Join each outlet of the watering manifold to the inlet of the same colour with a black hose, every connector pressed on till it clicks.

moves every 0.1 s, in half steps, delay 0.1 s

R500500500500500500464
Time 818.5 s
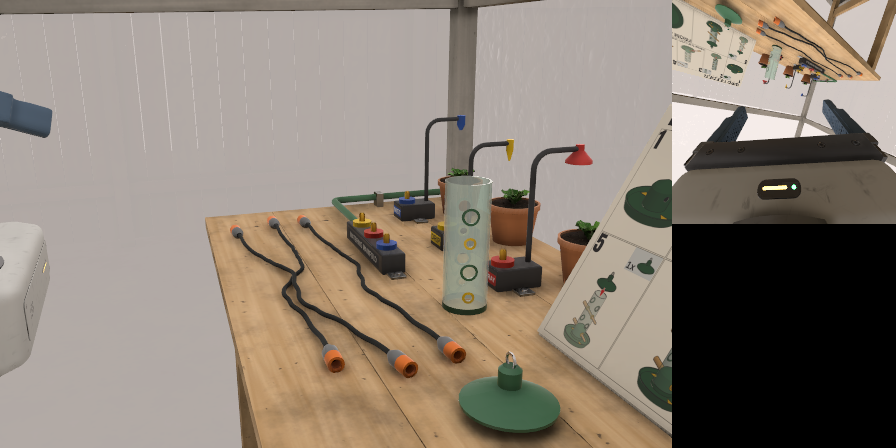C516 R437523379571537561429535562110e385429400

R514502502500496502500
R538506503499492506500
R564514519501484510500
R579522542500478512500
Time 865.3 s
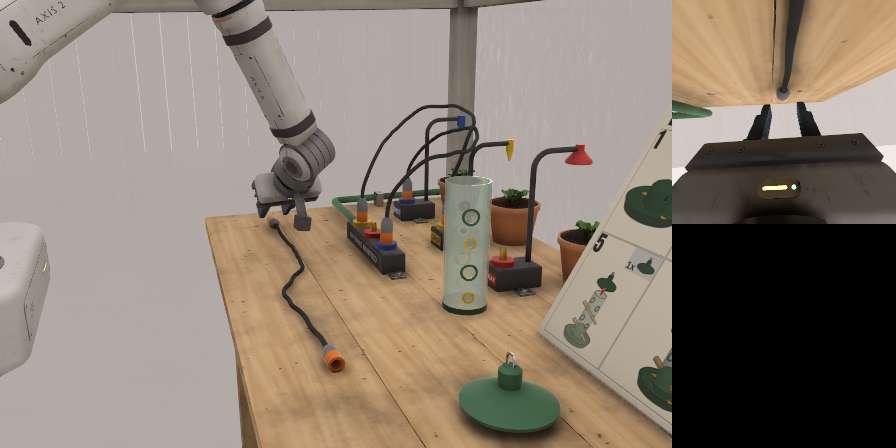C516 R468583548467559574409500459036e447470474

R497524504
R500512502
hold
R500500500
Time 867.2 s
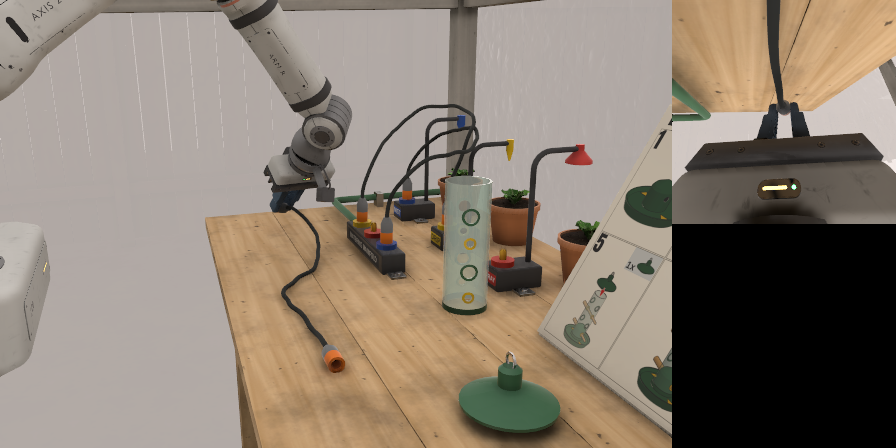C516 R473578542460576551418495442017e445467473

R529490437458466470500
R529490439460468466500
R530490444465468463500
R534490446469466459500
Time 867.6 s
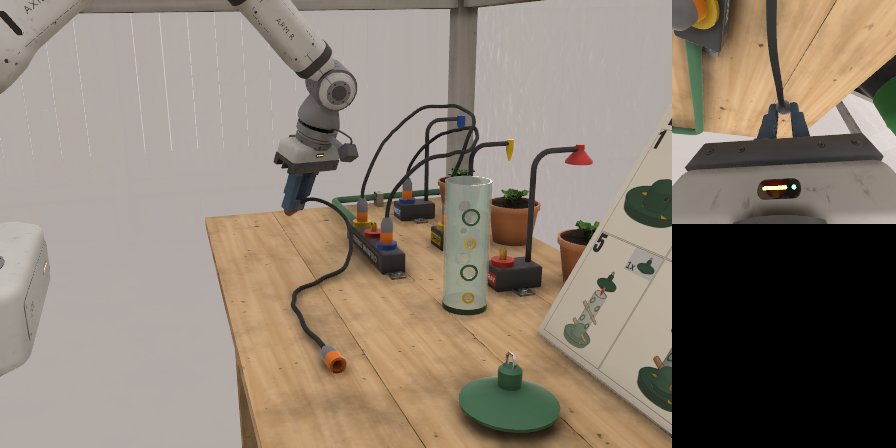C516 R479575528471594516433491426017e441462473

R536490449472464458500
R537488451476464456500
R539486453482464455500
R541484455486462456500
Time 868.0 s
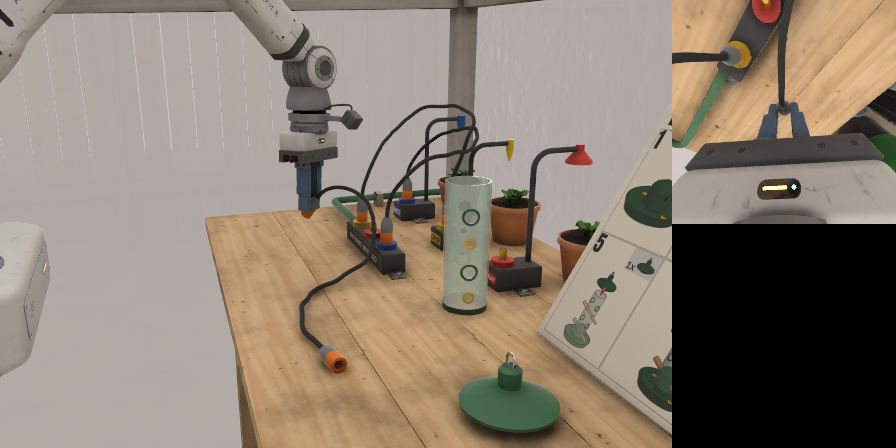C516 R489573516505599491454494412017e432455472

R542484458488458456500
R548484460492456458500
R551484465497454461500
R554484473499454465500
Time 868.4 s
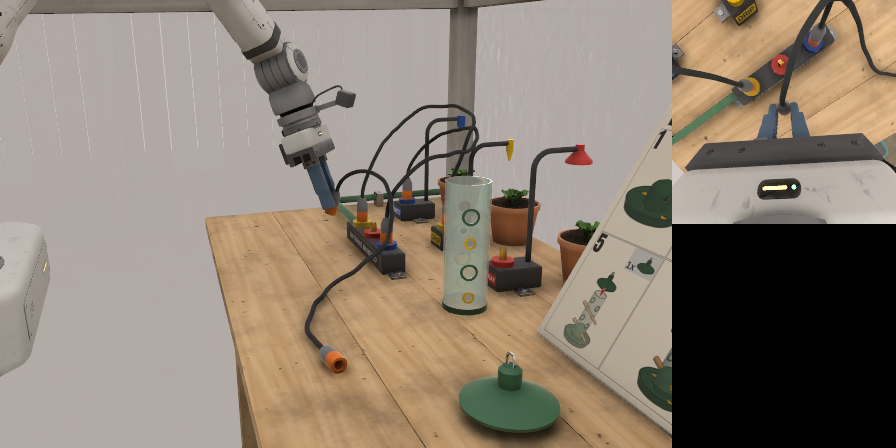C516 R498569508536593490477498403017e429450469

R555486482500454470500
R550498491499464480500
R540512500499480490500
R527512506499490496500
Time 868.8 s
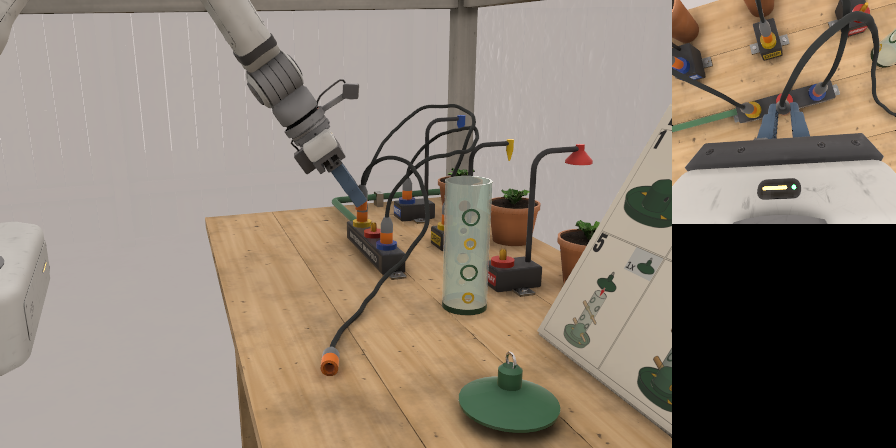C516 R510567504556583505509500400017e430448464

R512504504500496498500
hold
hold
R502508500
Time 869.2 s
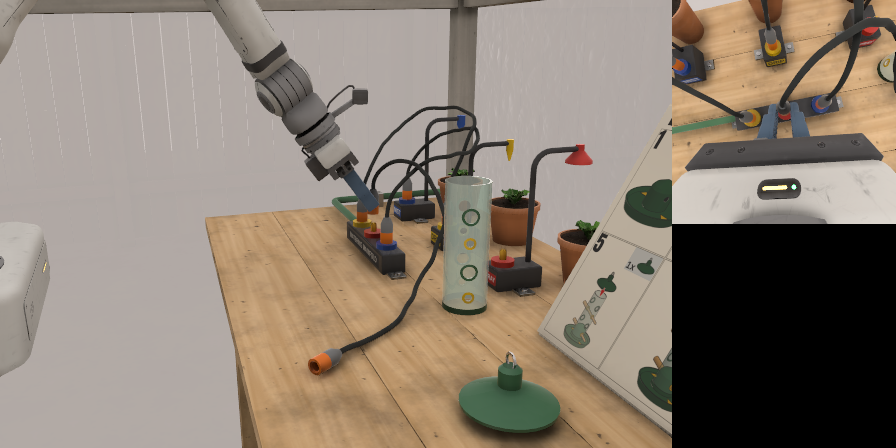C516 R513569504557582508513500401017e433450464

R502516498
R502520498
R500520498
R500522500
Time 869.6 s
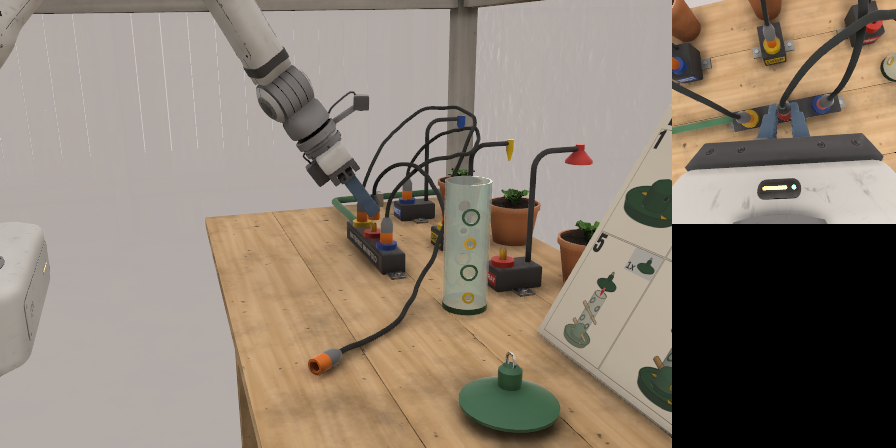C516 R514572504557582508513500401017e434451465

R500524500
R500524500
R500528500
R500534500
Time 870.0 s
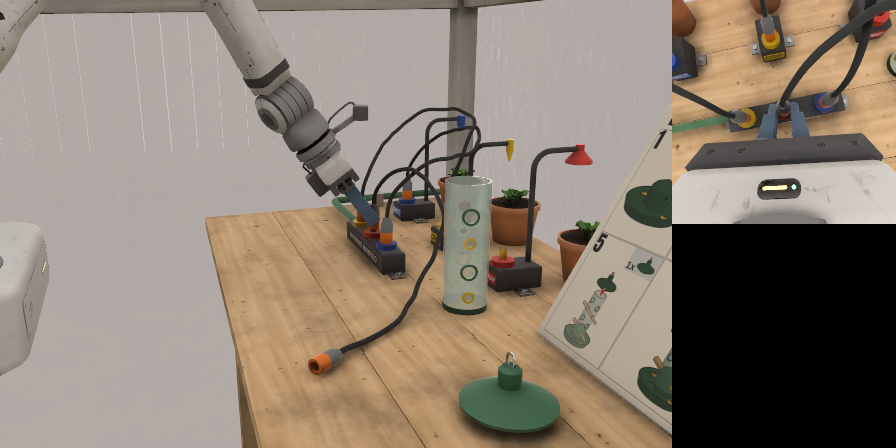C516 R513575504558581508513500401017e436454467

R500538500
R500536500
hold
R500526500
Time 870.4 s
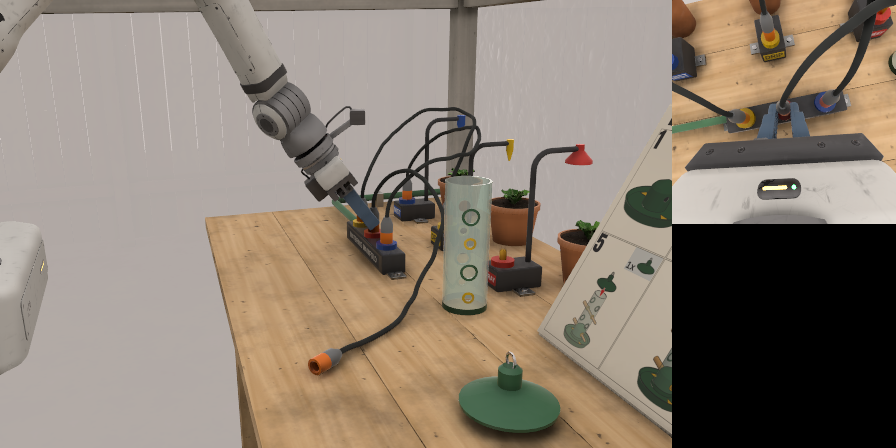C516 R513576504560580508513501401017e437455467

R500514500
R500506500
R500498500
R500496500
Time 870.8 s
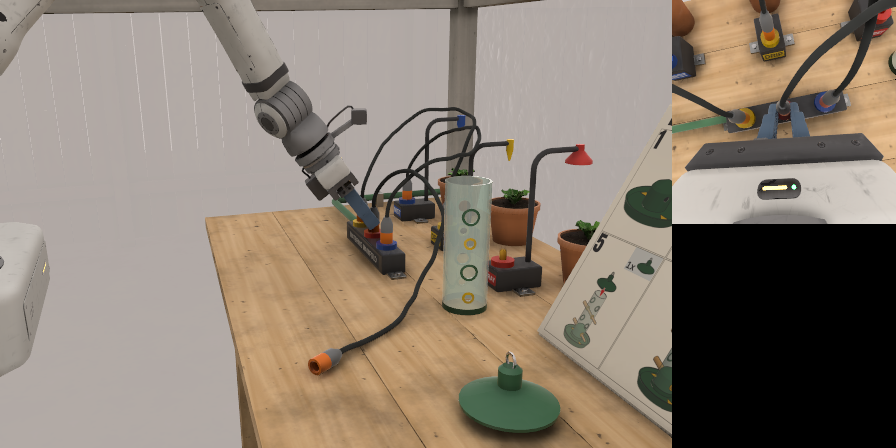C516 R513576504559581508513500401017e436454467

hold
hold
R500500500
hold
hold
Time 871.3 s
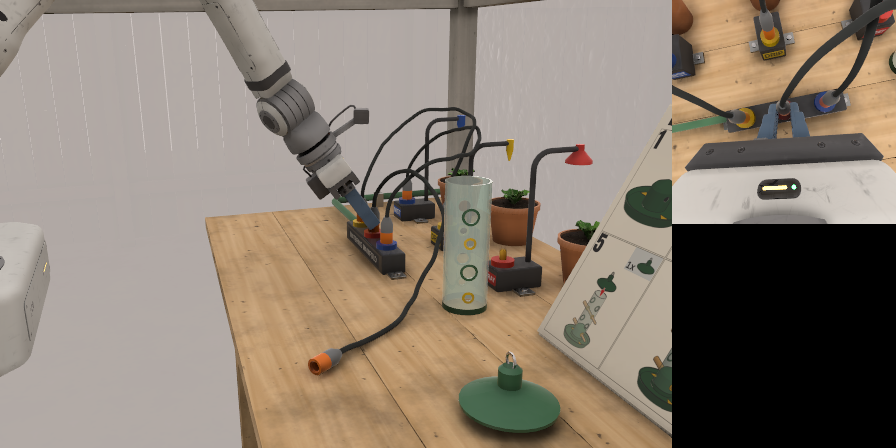C516 R514576504557582508513500401017e436454466

hold
R500500500500500500523
hold
hold
hold
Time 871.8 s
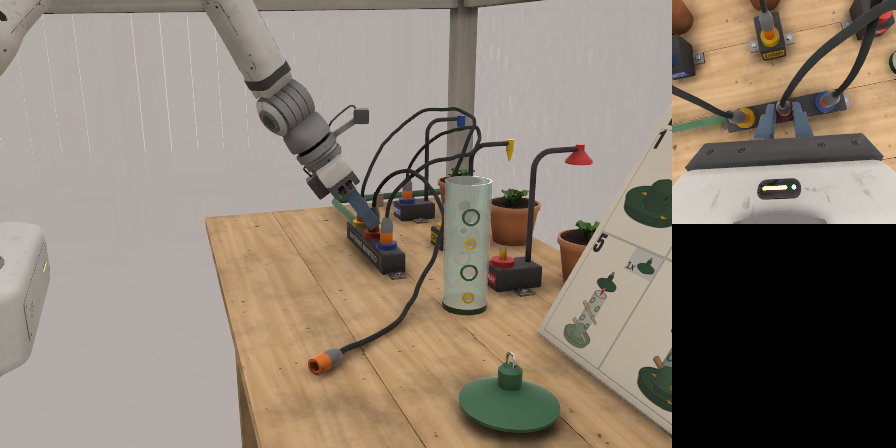C516 R514576504557582508513500401028e436454466

hold
hold
R498498500
R481490493
R458482486498500500500
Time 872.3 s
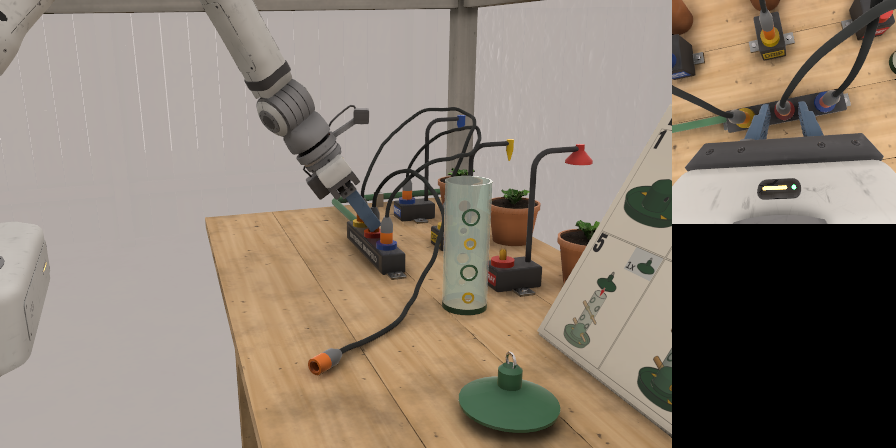C516 R513576504557582508513500401040e436454466

R445480458484496498500
R444486427464490497500
R452492408451486501500
R465496402445484504500
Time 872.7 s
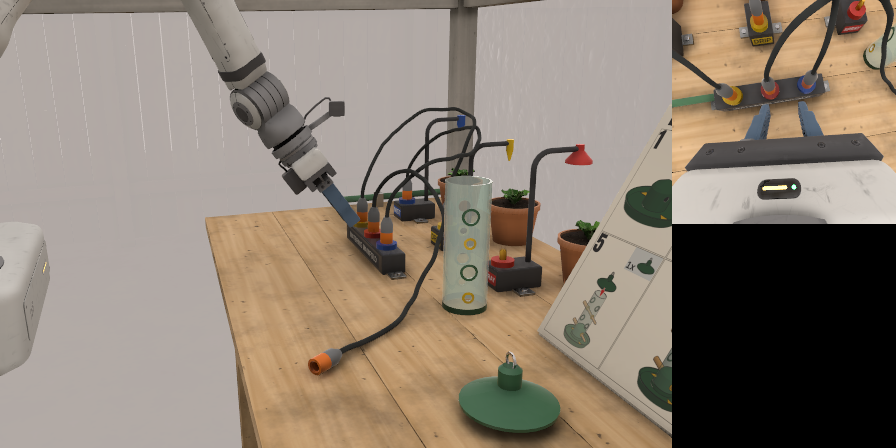C516 R503573495559581499516488402040e430448464

R478498402444484512500
R485498405443486518500
R489500408444486524500
R493500410447486531500
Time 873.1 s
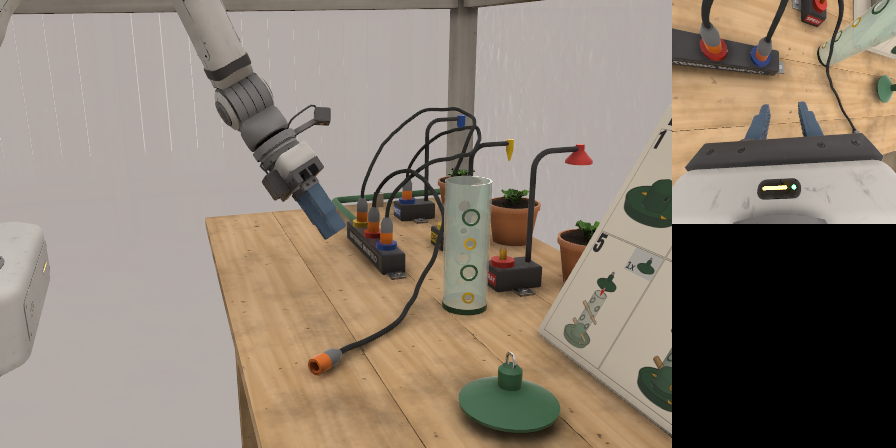C516 R498572475554580473529452417040e428446461

R495500410452486538500
R496500413458488540500
R498500415461488545500
R498500415465488550500
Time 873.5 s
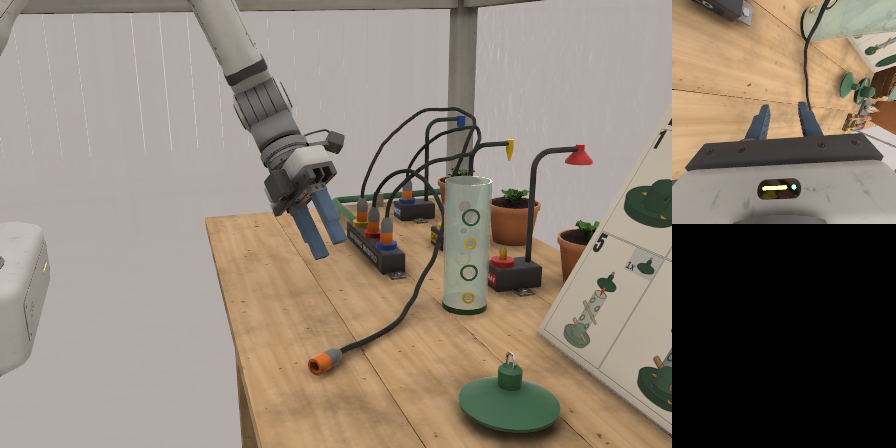C516 R497572453535577447555437445040e435449457

R500498415470488552500
R500500415476488553500
R500502413482488556500
R502502411486488559500
